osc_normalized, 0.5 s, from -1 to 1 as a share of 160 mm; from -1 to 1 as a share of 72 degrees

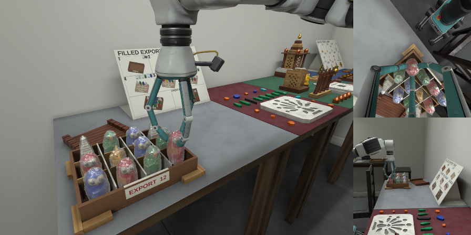R 516 5 99, 0 1 -100, -29 96 1, 33, tips 0 -22 199, 21 12 199, -19 11 199. Base. Camera 211 219 320, 74 -53 -41, -58 -81 -1

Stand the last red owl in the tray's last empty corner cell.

[-0.003, -0.001, -0.114, 0.000, 0.000, 0.000, 0.79, 0.000, 0.000, 0.000, 0.000, 0.000, 0.000, 0.000, 0.000, 0.000, 0.000, 0.000, 0.000]
